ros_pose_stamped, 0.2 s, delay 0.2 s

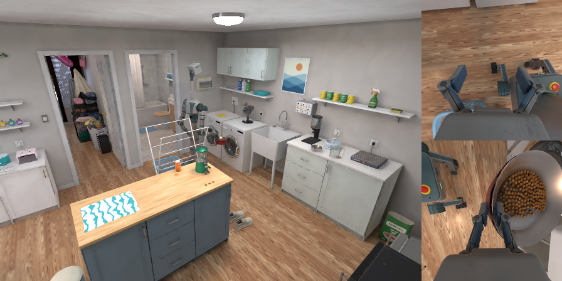R 336 -148 732, 34 39 -85, 94 -8 34, 16. L 209 224 579, 58 -7 -81, -13 -99 -1, 96. Base. Camera -1708 -2796 2173, 54 74 -39, 81 -59 0
right_pose: {position: {x: 0.3362, y: -0.1484, z: 0.7319}, orientation: {x: -0.684, y: -0.678, z: -0.269, w: 0.019}}
right_gripper: {position: 0.0162}
left_pose: {position: {x: 0.2090, y: 0.2242, z: 0.5794}, orientation: {x: 0.950, y: -0.065, z: 0.307, w: 0.016}}
left_gripper: {position: 0.0960}
base: {forward: 0.0000, left: 0.0000, turn_left: 0.000}

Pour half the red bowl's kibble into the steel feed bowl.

right_pose: {position: {x: 0.3352, y: -0.1485, z: 0.7335}, orientation: {x: -0.682, y: -0.678, z: -0.274, w: 0.015}}
right_gripper: {position: 0.0000}
left_pose: {position: {x: 0.2080, y: 0.2242, z: 0.5798}, orientation: {x: 0.949, y: -0.065, z: 0.308, w: 0.015}}
base: {forward: 0.0365, left: 0.0000, turn_left: 0.000}
